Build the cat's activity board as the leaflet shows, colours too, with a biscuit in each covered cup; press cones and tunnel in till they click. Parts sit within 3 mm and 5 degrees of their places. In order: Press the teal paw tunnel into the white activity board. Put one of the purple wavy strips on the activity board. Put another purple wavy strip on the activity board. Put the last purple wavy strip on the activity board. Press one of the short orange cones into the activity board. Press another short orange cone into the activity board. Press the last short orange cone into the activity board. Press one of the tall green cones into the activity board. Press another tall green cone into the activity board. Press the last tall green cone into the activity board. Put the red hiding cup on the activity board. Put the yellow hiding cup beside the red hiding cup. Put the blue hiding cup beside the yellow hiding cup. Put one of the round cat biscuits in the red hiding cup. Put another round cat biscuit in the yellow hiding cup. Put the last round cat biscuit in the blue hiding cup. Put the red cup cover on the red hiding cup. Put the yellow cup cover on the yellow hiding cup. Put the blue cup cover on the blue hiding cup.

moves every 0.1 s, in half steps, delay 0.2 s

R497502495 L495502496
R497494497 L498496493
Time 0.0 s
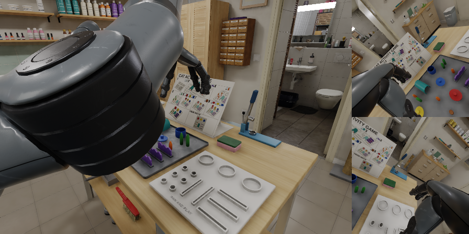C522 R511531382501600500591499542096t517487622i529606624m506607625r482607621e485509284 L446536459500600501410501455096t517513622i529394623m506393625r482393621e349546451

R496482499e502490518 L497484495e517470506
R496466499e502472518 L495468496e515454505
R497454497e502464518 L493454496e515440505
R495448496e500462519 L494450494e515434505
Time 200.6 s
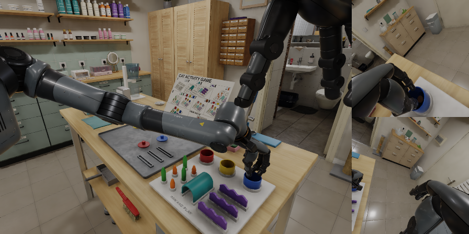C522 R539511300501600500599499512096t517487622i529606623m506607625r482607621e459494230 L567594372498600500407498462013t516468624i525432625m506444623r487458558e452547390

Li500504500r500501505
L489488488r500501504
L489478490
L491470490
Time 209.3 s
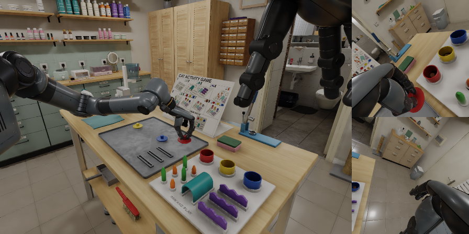C522 R539511300501600500599499512096t517487622i529606623m506607625r482607621e459494230 L519585415500600500409500457005t516464623i524443625m506441624r486457556e409560434

L563494464501486498500
L542506476501490498500
L519514487
R495500503 L503512497498498499500
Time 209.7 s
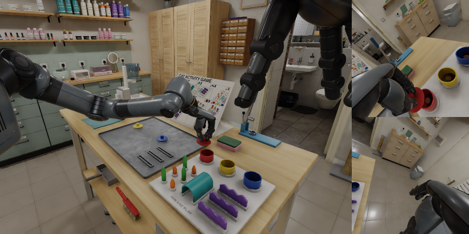C522 R540511300501600500599499512096t517487622i529606623m506607625r482607621e459494230 L534583407500600501415500448005t516464623i524443625m506441624r486457556e425559424

hold
L496500501501500498500
hold
R495500496
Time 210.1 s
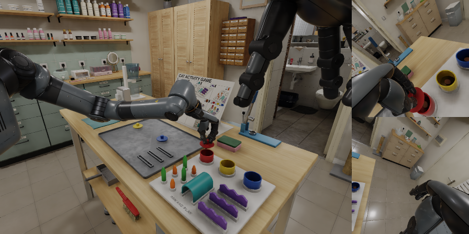C522 R539511301501600500599499512096t517487622i529606623m506607625r482607621e459494230 L535584407500600500415500447005t516464623i524443625m506441624r486457556e426559423

hold
hold
R496500499
L497500501
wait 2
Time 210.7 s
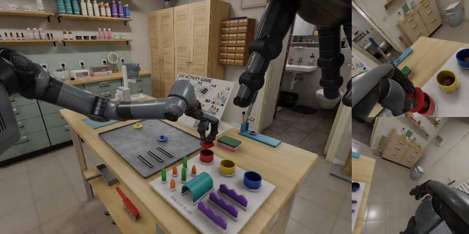C522 R539511300501600500599499512096t517487622i529606623m506607625r482607621e459494230 L535584407501600501415501447005t516464623i524443625m506441624r486457556e426559423

hold
L496514499
L497528497499500497500
L495534496499500496500
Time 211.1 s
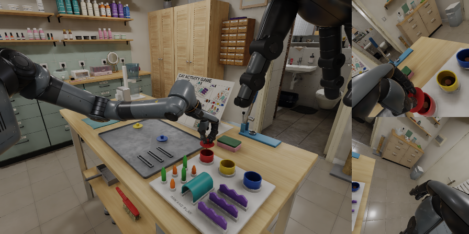C522 R539511300501600500599499512096t517487622i529606623m506607625r482607621e459494230 L535585407501600501415501447005t516464623i524443625m506441624r486457556e426559423

L495530496
L497522497501500498500
L496514499
L496512499
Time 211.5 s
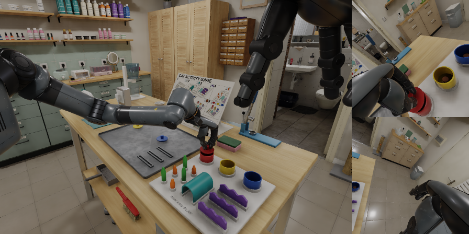C522 R539511300501600500599499512096t517487622i529606623m506607625r482607621e459494230 L536591406503600500415502447005t516464623i524443625m506441624r486457556e424562423

L496512499
L496508499
hold
hold
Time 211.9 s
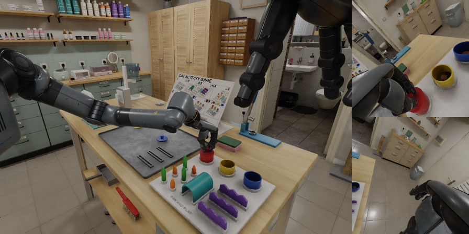C522 R539511300501600500599499512096t517487622i529606623m506607625r482607621e459494230 L536594406503600501415503447005t516464623i524443625m506441624r486457556e423562422

Lt502486495i499508497m500507497
Lt501495499i500503499m500502499
Lt500501500i500499500m500499500
L496502501t500501500i500499500m500499500
Lt500502500i500498500m500498500
Lt500502500i500498500m500498500
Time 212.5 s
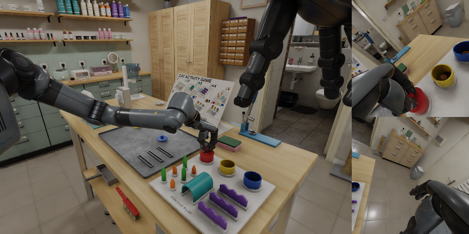C522 R539511300501600500599499512096t517487622i529606623m506607625r482607621e459494230 L535594406503600500415503447009t516466623i524442625m506440624r486457556e423562422

L496500499t500505500i501493500m500495500r500501502
Li501493500m500495500r500501505
Lm500497500r500503506
Li500498500r500502506
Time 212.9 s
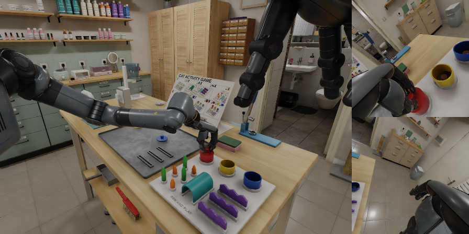C522 R539511300501600500599499512096t517487622i529606623m506607625r482607621e459494230 L535594406503600501415503447018t516470623i525436625m506435624r487458558e423563422

L496498499t501501500r500501505
L493488502r500500504
L489476507500498500500t500502500i500498500m500498500e522484499
L473474523500494500500t500502500
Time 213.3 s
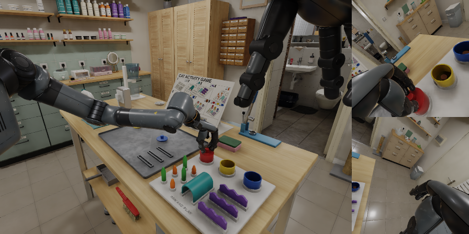C522 R539511300501600500599499512096t517487622i529606623m506607625r482607621e459494230 L535592406503600500415503447021t517472623i525434625m506434624r487460565e423562423

L457476540500492500500
L438480557499490502500
L426484568499488502500
L421490572499488502500
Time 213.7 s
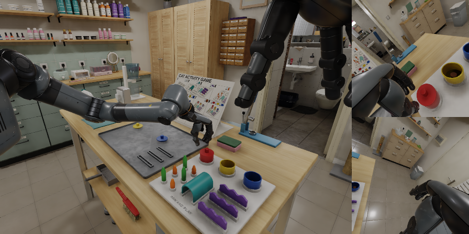C522 R540511300501600500599499512096t517487622i529606623m506607625r482607621e459494230 L527587415503600501418503443025t517474623i525432625m506432624r487460566e416561429

L422494573499488502500
L422496573499486502500e453488526
L422498573499486502500
L422500575501488503500
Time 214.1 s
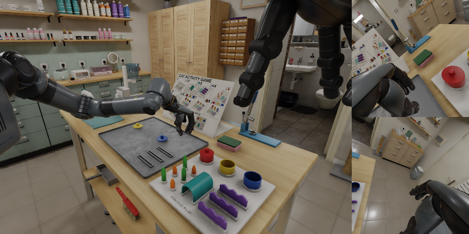C522 R539511301501600500599499512096t517487622i529606623m506607625r482607621e459494230 L511585431502600500424502435025t517474623i525432625m506432624r487460566e400560437

L421502572501488503500
L421502572500488500500
L422502573500488500500
L422504573499486502500
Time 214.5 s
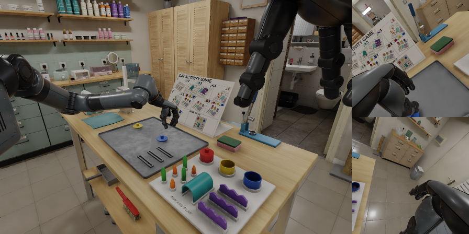C522 R539511301501600500599499512096t517487622i529606623m506607625r482607621e459494230 L494585448502600501430502428025t517474623i525432625m506432624r487460566e382558440

L422506573499486502500
L423508571499488502500
L423508571499488502500e468488500
L423508571502486501500
